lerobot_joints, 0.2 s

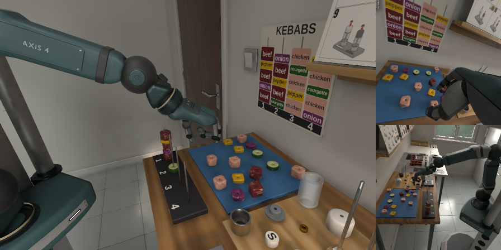R joints -35 2 112 25 31, 473 325 149, -7 33 -94, 98 19 -1, 30, tips 15 16 125, 15 78 126, 6 44 74. Torso joints 584. Base. Camera 654 -104 406, -42 81 -41, 90 43 -9
{"j1.pos": -34.9, "j2.pos": 2.3, "j3.pos": 112.4, "j4.pos": 24.6, "j5.pos": 30.8, "grip.pos": 31, "thumb_x.pos": 14.5, "thumb_y.pos": 15.9, "thumb_z.pos": 124.5, "index_x.pos": 15.2, "index_y.pos": 77.6, "index_z.pos": 125.5, "middle_x.pos": 6.3, "middle_y.pos": 43.5, "middle_z.pos": 74.0, "t1.pos": 584.2, "forward.pos": 0.0, "left.pos": 0.0, "turn_left.pos": 0.0}

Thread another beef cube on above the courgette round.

{"j1.pos": -31.7, "j2.pos": 9.8, "j3.pos": 108.2, "j4.pos": 20.7, "j5.pos": 30.5, "grip.pos": 31, "thumb_x.pos": 14.6, "thumb_y.pos": 15.8, "thumb_z.pos": 124.5, "index_x.pos": 15.2, "index_y.pos": 77.4, "index_z.pos": 125.5, "middle_x.pos": 6.4, "middle_y.pos": 43.7, "middle_z.pos": 73.7, "t1.pos": 584.2, "forward.pos": 0.0, "left.pos": 0.0, "turn_left.pos": 0.0}
